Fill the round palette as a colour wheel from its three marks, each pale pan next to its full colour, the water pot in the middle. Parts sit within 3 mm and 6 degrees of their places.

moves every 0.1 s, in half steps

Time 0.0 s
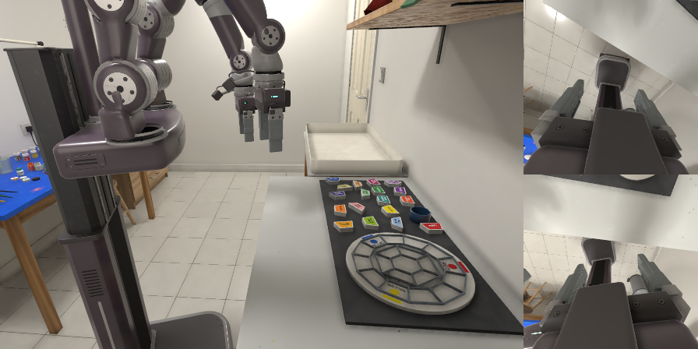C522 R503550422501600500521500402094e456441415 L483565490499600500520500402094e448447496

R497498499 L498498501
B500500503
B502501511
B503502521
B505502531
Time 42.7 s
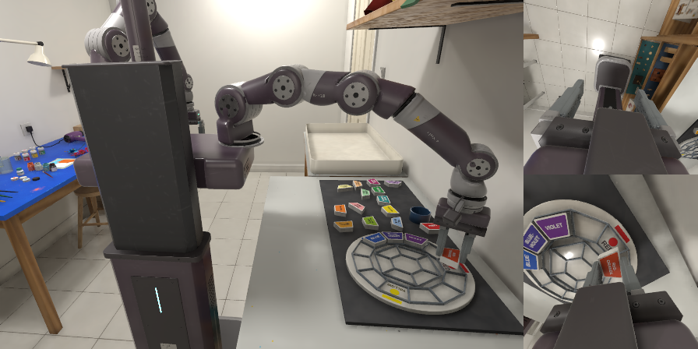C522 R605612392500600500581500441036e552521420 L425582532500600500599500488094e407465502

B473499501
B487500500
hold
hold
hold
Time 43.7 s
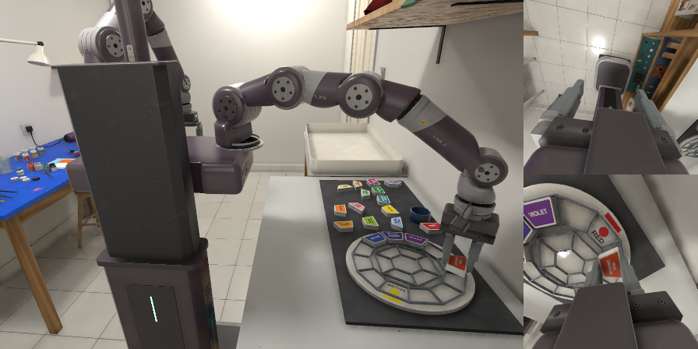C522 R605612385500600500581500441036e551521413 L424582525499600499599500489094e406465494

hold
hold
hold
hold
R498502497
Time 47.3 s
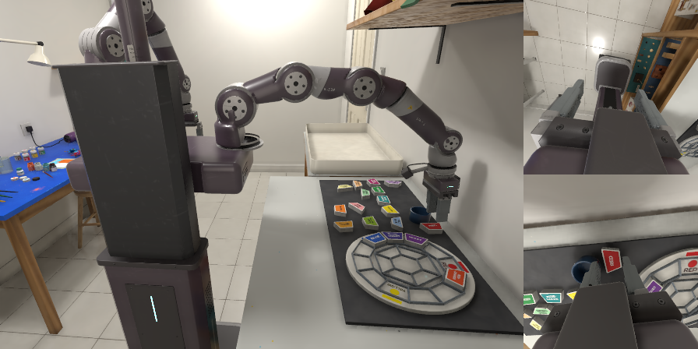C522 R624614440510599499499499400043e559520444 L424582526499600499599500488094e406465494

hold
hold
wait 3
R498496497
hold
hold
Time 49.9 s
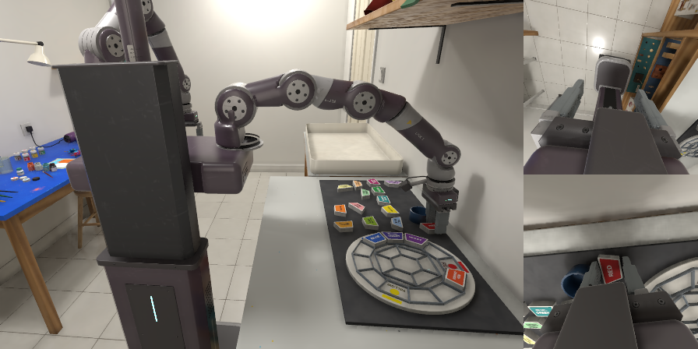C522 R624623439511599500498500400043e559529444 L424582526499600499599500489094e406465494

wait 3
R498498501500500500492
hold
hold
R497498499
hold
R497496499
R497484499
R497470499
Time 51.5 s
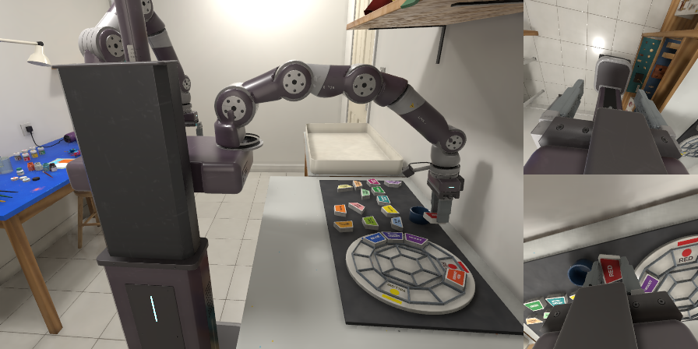C522 R622612434510599499478501402036e558518441 L424582526499600499599500489094e406465494

R475488426500576504500
R473494423500580504500
R472496421499582503500
R472498421497584502500
R472498421497582502500
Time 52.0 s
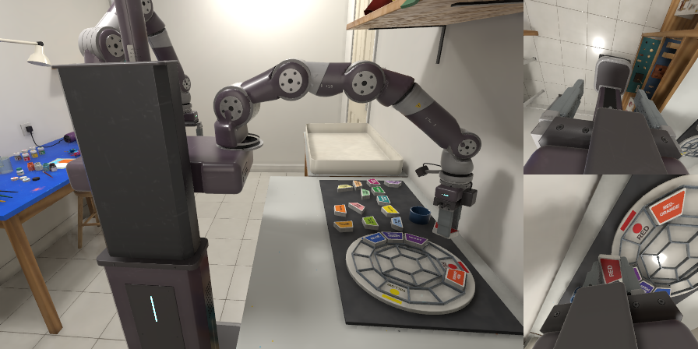C522 R616610413504600494417500445036e556517431 L424582526499600499599500489094e406465494

R473500423496580500500
R477504430495574499500
R481508444495560499500
R485510458496546498500
R490510476497528499500
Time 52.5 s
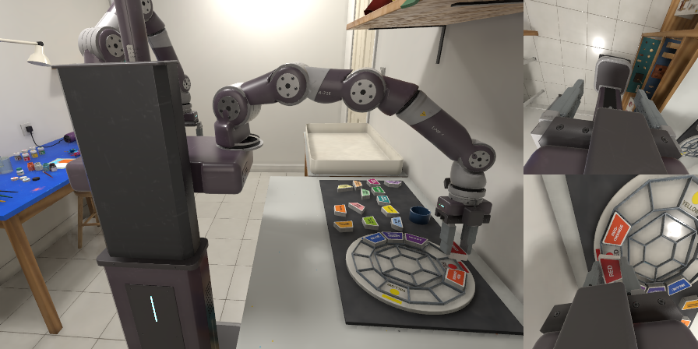C522 R611612396499599490400500501036e554520422 L424582525500600499599500489094e406465494

R494508490498512501500
R496504498
R497500499
hold
hold
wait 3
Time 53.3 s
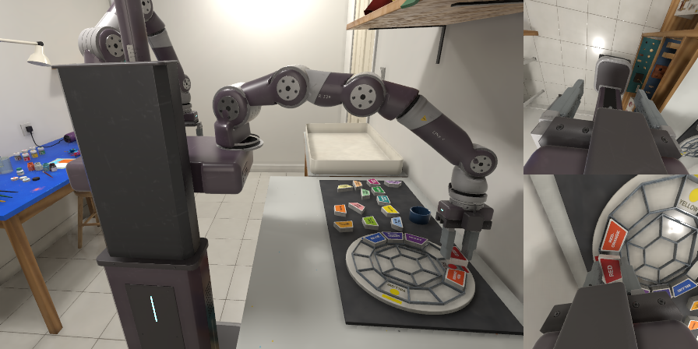C522 R610614394498599489401499510036e554522421 L424582525499600499599500489094e406465494

R498498504
hold
hold
hold
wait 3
R498506501
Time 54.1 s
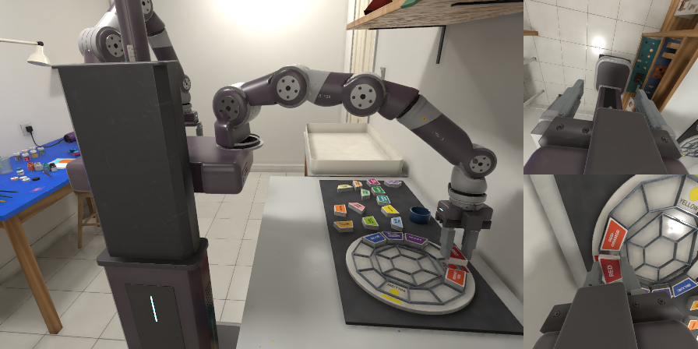C522 R610614394498599489401499510036e554522422 L424582525499600499599500489094e406465494

R497516499499502498500
R497522499
R498520501
R498514501
R497510502
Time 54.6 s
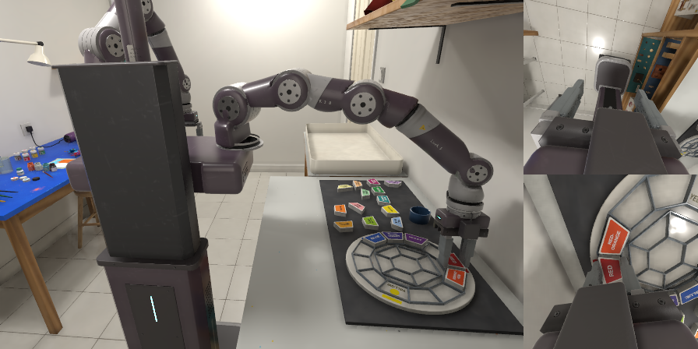C522 R610620394499599489401500511036e555526422 L424582525499600499599500489094e406465494

R497506499
R497502499500500500510
hold
hold
hold
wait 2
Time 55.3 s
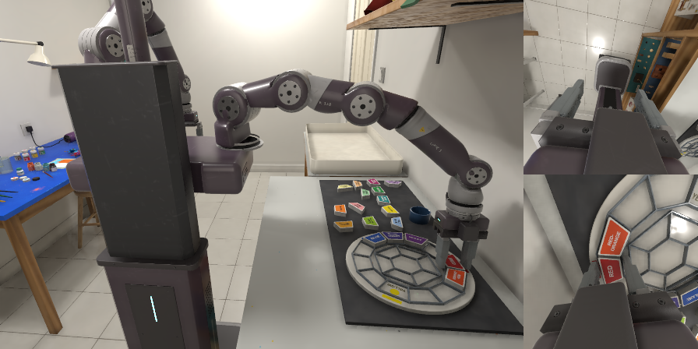C522 R610621394499599489401500511046e555527421 L424582525499600499599500489094e406465494

R498486501
R498476501
R496466505
R489462513
R476464535503500501500
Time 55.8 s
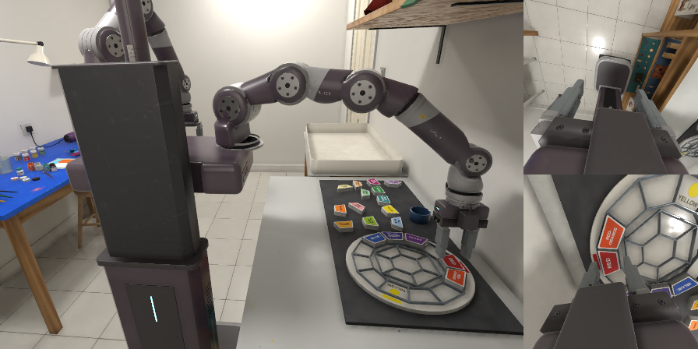C522 R609614395499599488401500511046e554520422 L424582525499600499599500489094e406465494

R457472562504502500503
R442482587504502500500e488418539 Le501500497
R431490603504502500500
R426494611505502501500
R426496611505502501500
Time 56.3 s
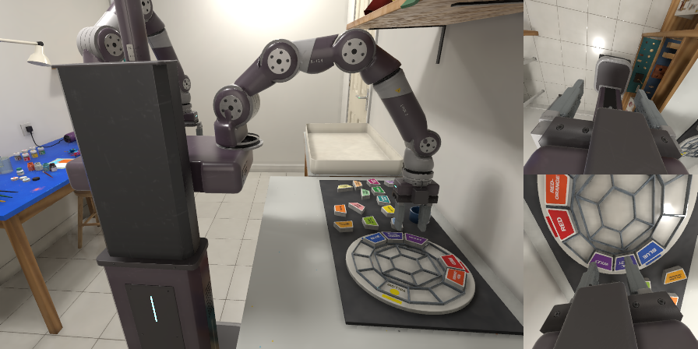C522 R592610422500600493401501513049e550500433 L424582526499600499599501489094e406465494

R425498613505502501500
R427498612507502500500
R426498611507504500500
R426500611
R428504607505502501500
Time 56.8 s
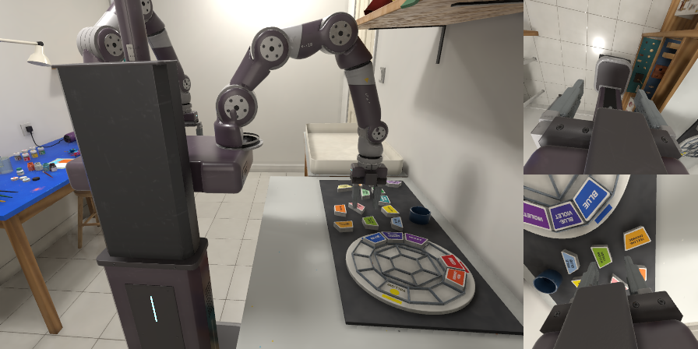C522 R572610453500600496401501515049e544490451 L424582526499600499599501489094e406465494

R431508600507502500500
R444512582
R460516558
R475518536
R487516517503502501500
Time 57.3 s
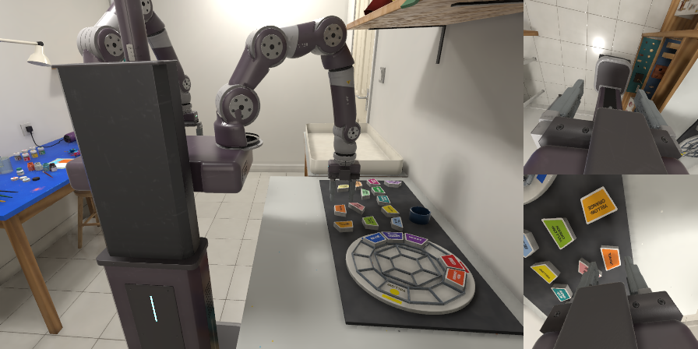C522 R561614470500600499401500516049e540491465 L424582526499600499599500489094e406465494

R494510506
R498502501503500501500
hold
R497498499
hold
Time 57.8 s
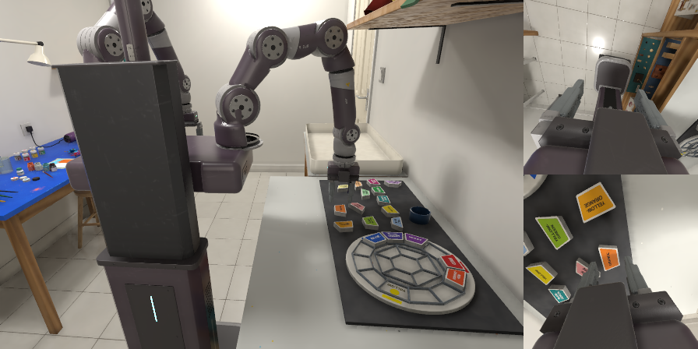C522 R561616471500600500401500516049e541492465 L424582526499600499599500489094e406465494

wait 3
R499498498
R498498497
hold
hold
R499498498
hold
R500506500
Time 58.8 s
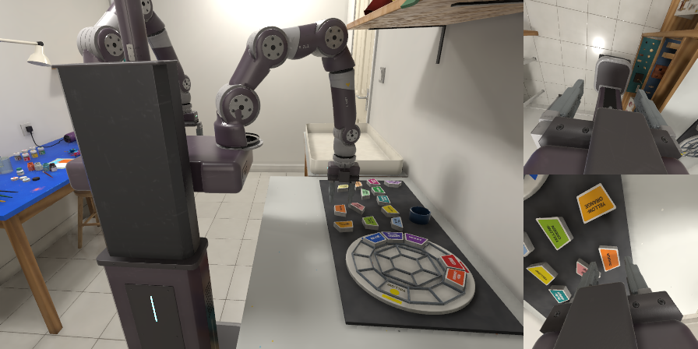C522 R561616470500600500401500516049e541492465 L424582526499600499599500489094e406465494

R499516503499500498500
R499526503
R500534500
R499530498
R499516498
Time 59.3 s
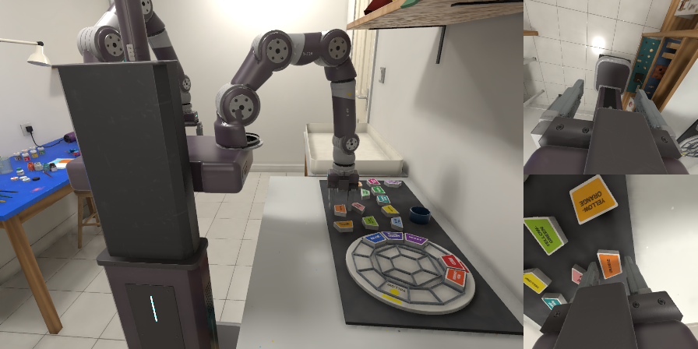C522 R561623471500600500401500516049e544499466 L424582526499600499599500489094e406465494

R497504499
R497500499
hold
hold
R499498498500500500482
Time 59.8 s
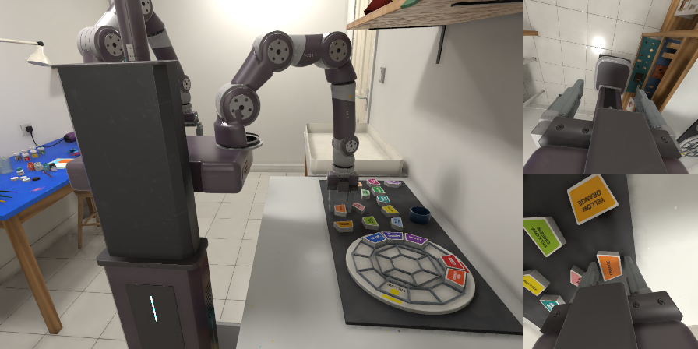C522 R561624471500600500401500516049e544500466 L424582526499600499599500489094e406465494

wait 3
R497498499500500500492
hold
hold
R499482498
R499466498
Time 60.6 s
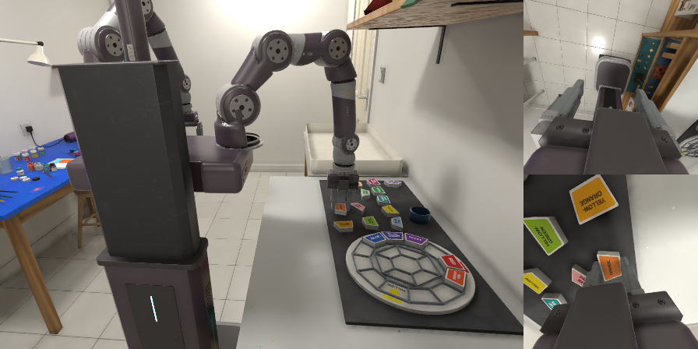C522 R561623471500600500401500516036e544498466 L424582526499600499599500489094e406465494

R500456496500502500500
R502450487500504500490
R510456462500510500500
R521466432500520500500
R532478407501528502500
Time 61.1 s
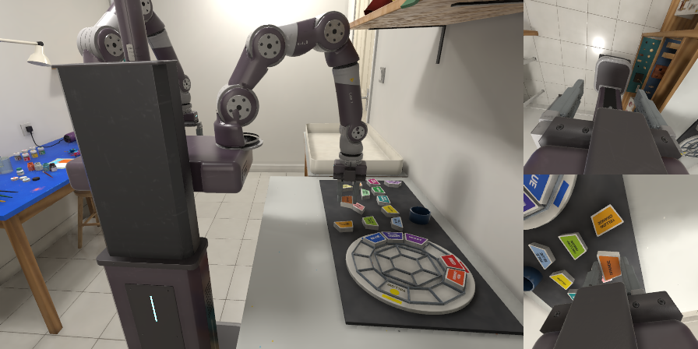C522 R564612463501600500403500525036e540489459 L424582526500600499599500489094e406465494

R539488389500534500500
R540496379497536499500
R540498379497536499500
R542498378497536499500
R540500379497536499500
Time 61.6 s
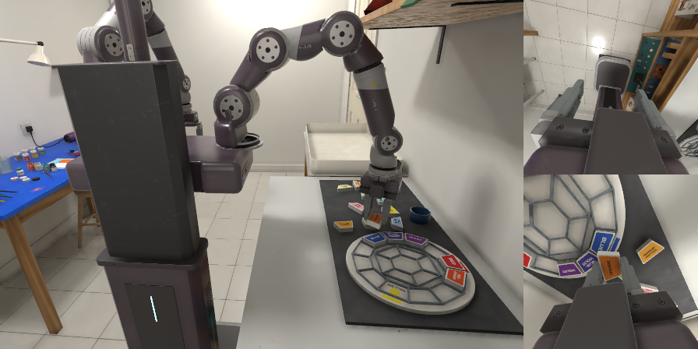C522 R576610428500600501418499558036e543491437 L424582526500600499599500489094e406465494

R540500379497536499500
R542500378497536499500
R542500378497536499500
R542500378499538498500
R541502381499536498500
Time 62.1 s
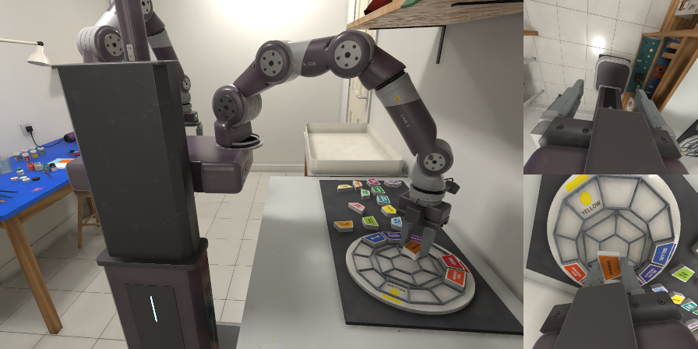C522 R588610394500600501443499582036e545501418 L424582525500600499599500489094e406465494

R538506390497532499500
R529510411497526499500
R521512437497520499500
R513512460497512499500
R506510483497506499500
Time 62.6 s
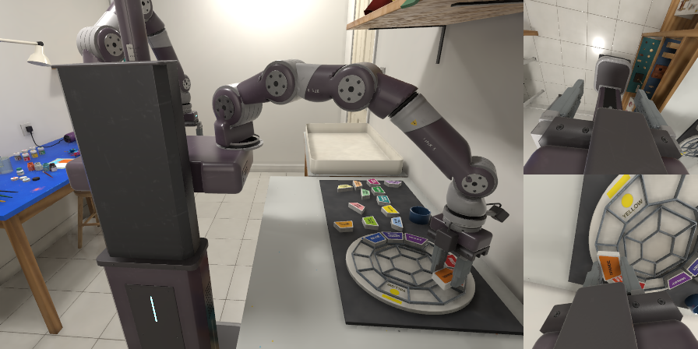C522 R594613376500600500459499591036e546516407 L424582525500600499599500489094e406465494

R501504495
hold
hold
hold
hold
R499498503
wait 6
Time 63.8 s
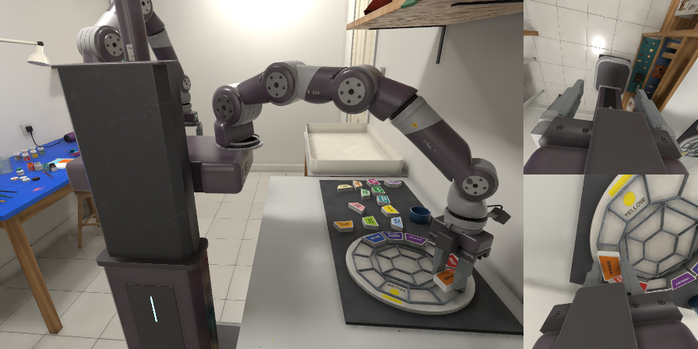C522 R595614375500600500460500592036e546518407 L424582525499600499599500489094e406465494

R498508501
R498520501502500499500
R498524501
R498522501
R497518502
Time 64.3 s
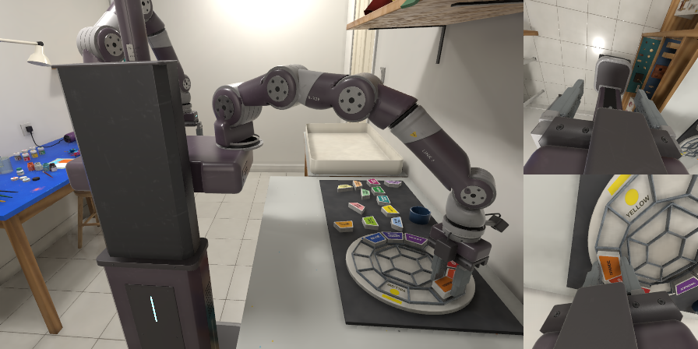C522 R595619375500600501460499592036e547522406 L424582525499600499599500489094e406465494

R498510501499498498500
R498506501
R497502502500500500510
hold
R498500501
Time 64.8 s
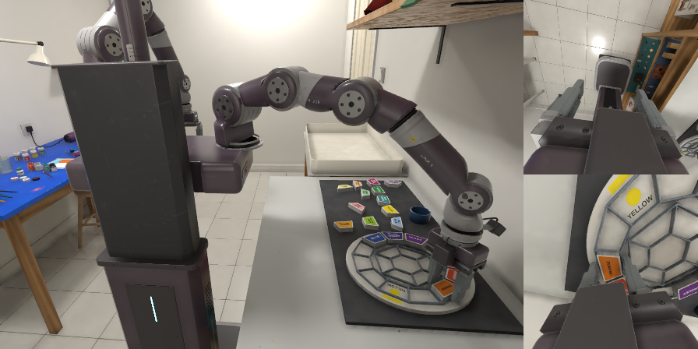C522 R594621375500600500459500591046e547524406 L424582525500600499599500489094e406465494

hold
hold
hold
R498486501
R497474502498500501500
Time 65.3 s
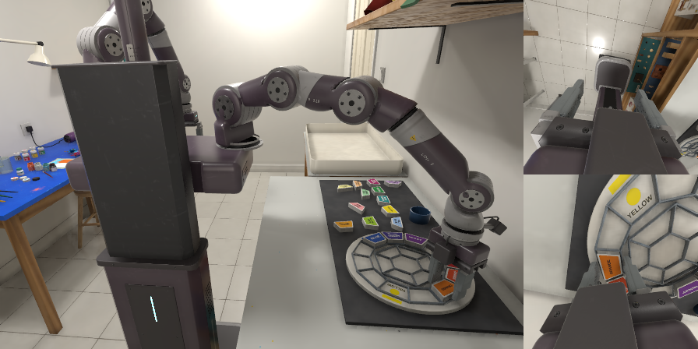C522 R595619375500600500459500591046e547523406 L424582525499600499599500489094e406465494

R496464505498496501500
R494460510500490500500
R486464524500474500500
R477472544500452500503
R466480561500432500500
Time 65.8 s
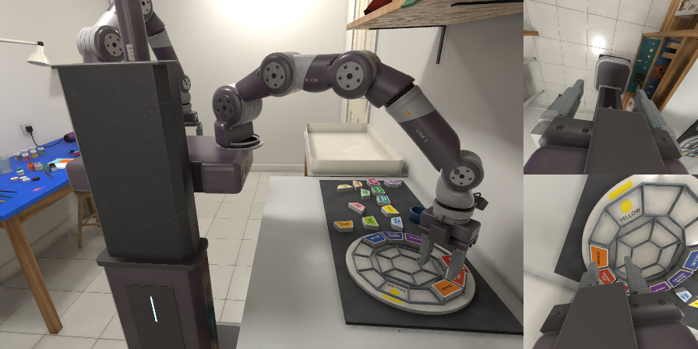C522 R591611382501600499436501577049e545511409 L424582525499600499599501489094e406465494

R460488574501420502500
R458494578503412501500
R458496578503410501500
R456498579500412500500
R456498579500412500500
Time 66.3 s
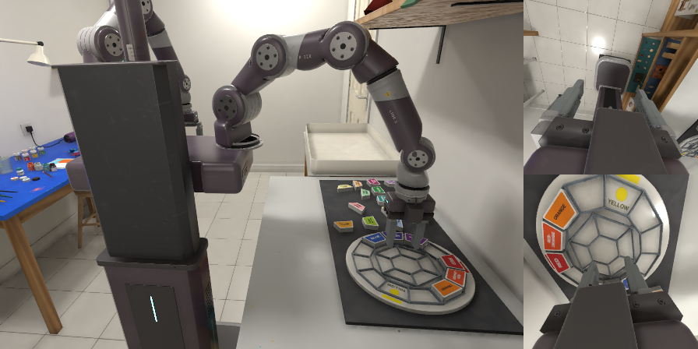C522 R581610401501600499401501513049e543497420 L424582525499600499599501489094e406465494

R457498581503410501500
R458498578503412501500
R459498577501412502500
R458498578501410502500
R457498576501414502500
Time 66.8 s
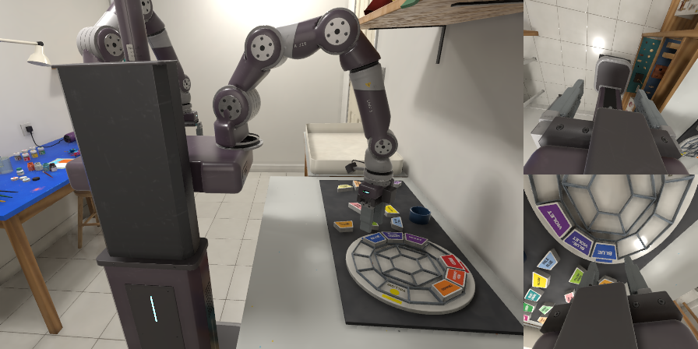C522 R569610425500600499431500427049e541490432 L424582526499600499599501489094e406465494

R458498578503412501500
R460502574503416501500
R463508568500422500500
R468514556500434500500
R476516542503452501500
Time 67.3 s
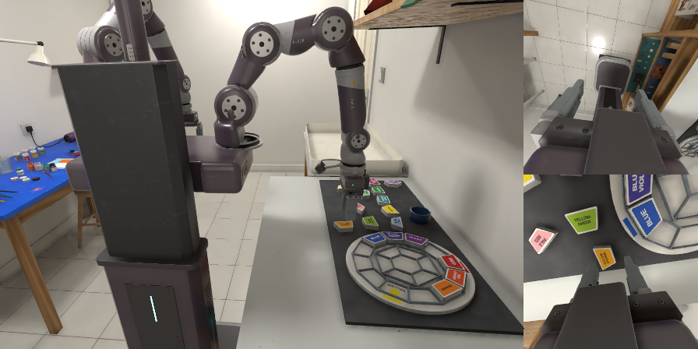C522 R559613444500600499496499400049e539488445 L424582526499600499599500489094e406465494

R486516524503472501500
R493516511501488502500
R498510504500496500500
hold
hold
R497498499
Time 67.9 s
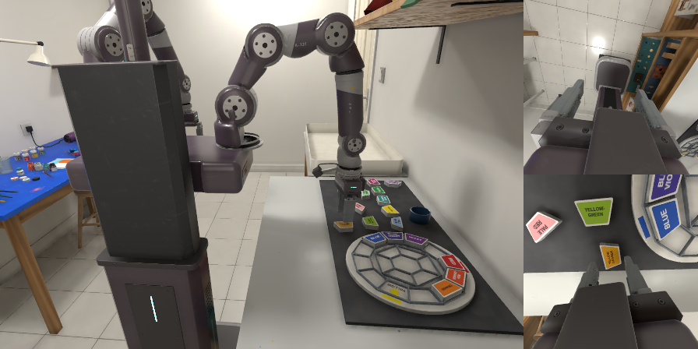C522 R558616446500600500506500400049e541491447 L424582526499600499599500489094e406465494

hold
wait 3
R498498497
hold
hold
hold
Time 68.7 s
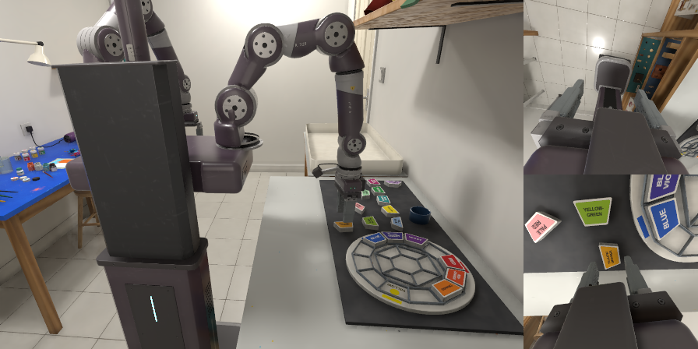C522 R558616446500600500506500400049e541491447 L424582526499600499599500489094e406465494

R501510497
R502524496
R501532497
R499534498
R499524498
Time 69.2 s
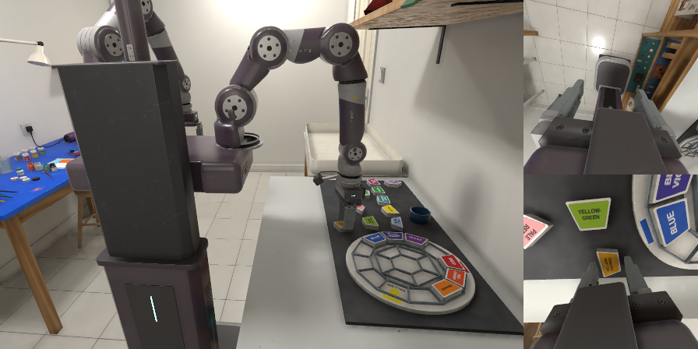C522 R559623445500600500506500400049e544497446 L424582526499600499599500489094e406465494

R499510498
R497502499
hold
R498498501502502499482
hold
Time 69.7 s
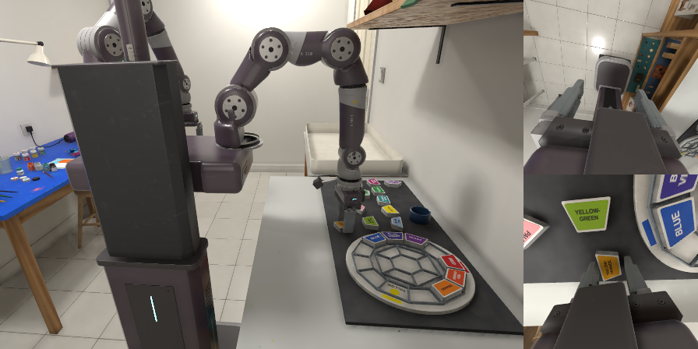C522 R559624445500600500506500400048e545499446 L424582526499600499599500489094e406465494

R499498498500500500500
hold
R497498499500500500492
hold
hold
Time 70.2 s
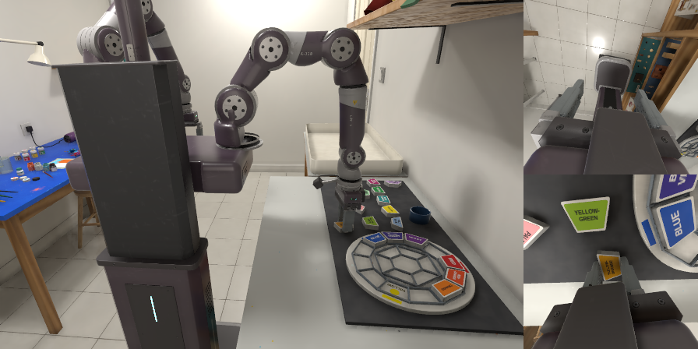C522 R559624445500600500505500400036e545499446 L424582526499600499599500489094e406465494

R498484501499500498500
R500468500
R498456497500502500500
R499450491500510500490
R506456478500530500500
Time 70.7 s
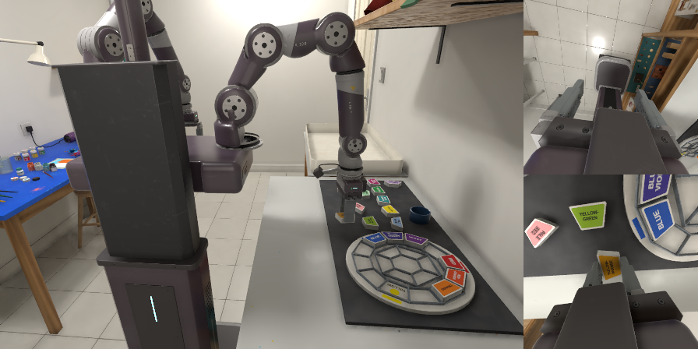C522 R559616444501600500502500400036e541491446 L424582526499600499599500489094e406465494

R512466461498550501500
R519478445498572501500
R520490435500586500500
R520496431500592500500
R521496430498594501500
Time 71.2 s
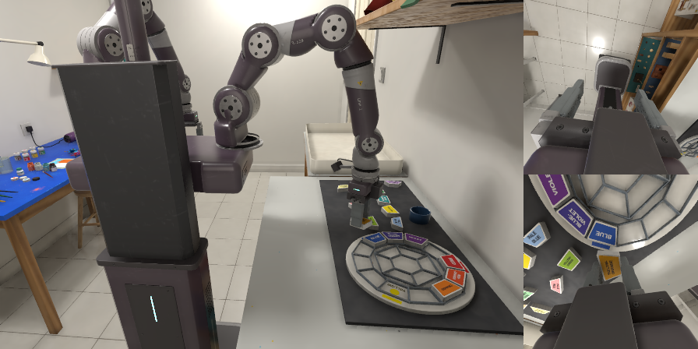C522 R564611428500600500431500428036e539489435 L424582526499600499599500489094e406465494

R520498428498594501500
R520498428497594499500
R521500430497594499500
R522498431497592499500
R522498431497592499500
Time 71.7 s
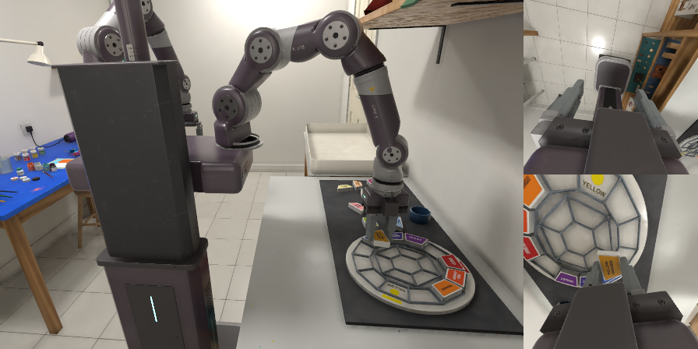C522 R571611408499600500400499510036e539492423 L424582525500600499599500489094e406465494

R522498431497592499500
R520500431500592500500
R521500430499594498500
R522498431497592499500
R521498432498592501500
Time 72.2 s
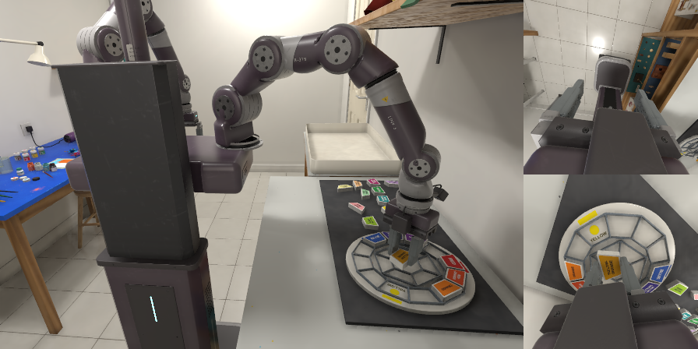C522 R577611388499600501446499584036e540499412 L424582525500600499599500489094e406465494

R520502435498588501500
R520504440497584499500
R516508449497570499500
R511510463497550499500
R505510481499528498500
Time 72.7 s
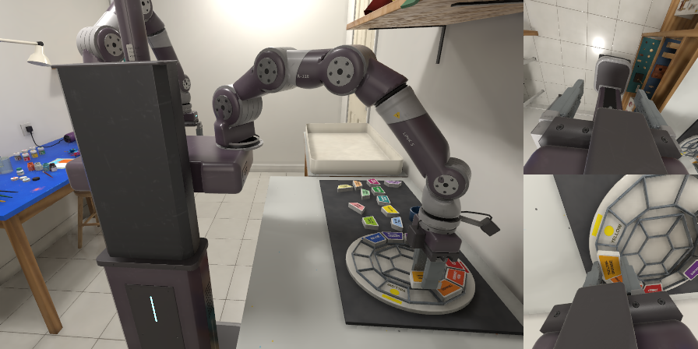C522 R581613374499600501507499600036e541508405 L424582525500600499599500489094e406465494

R500508493499514498500
hold
R498500501
hold
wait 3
R499496503
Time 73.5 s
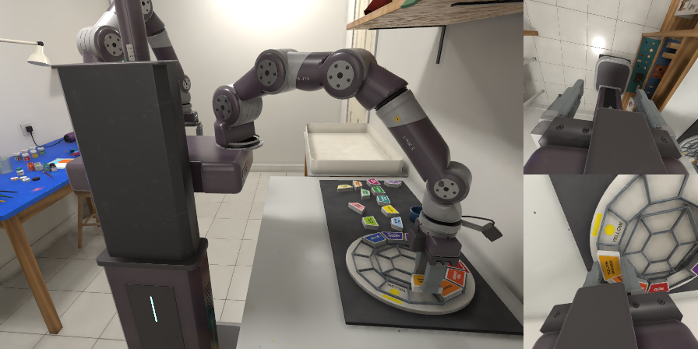C522 R581614373500600500511500599036e541510404 L424582525499600499599500489094e406465494

R498496504
hold
hold
hold
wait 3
R500508500
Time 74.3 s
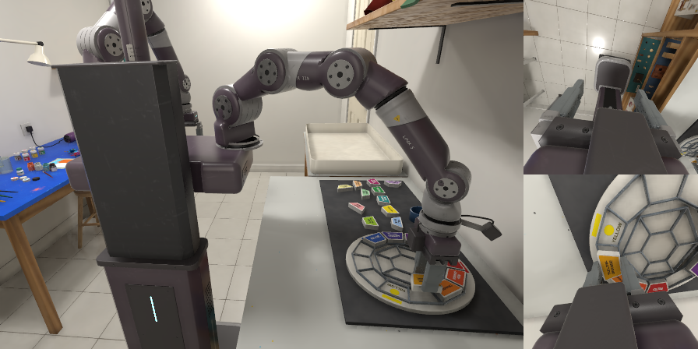C522 R581614373500600500511500599036e541510404 L424582525499600499599500489094e406465494

R502520499
R502524499
R500522500
R498516501
R498510501
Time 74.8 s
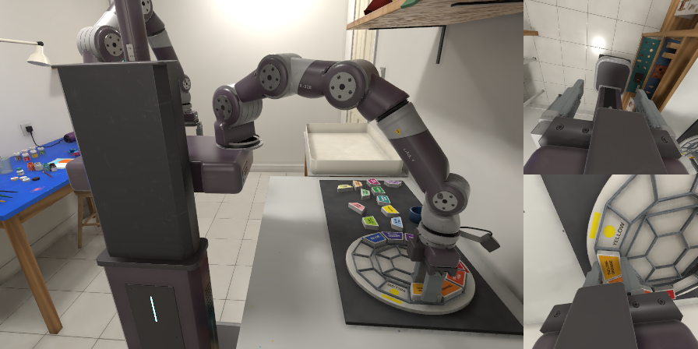C522 R582620373500600500511500599036e542515403 L424582525499600499599500489094e406465494

R498506501
R498506501500500500510
hold
hold
hold
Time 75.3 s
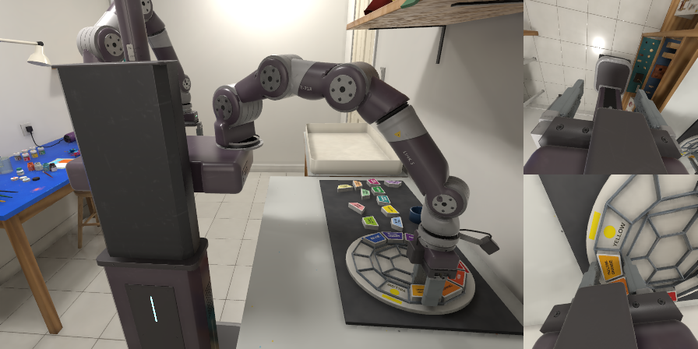C522 R582621373500600500511500599046e542516403 L424582525499600499599501488094e406465494

hold
hold
hold
hold
R498486501
R498474501
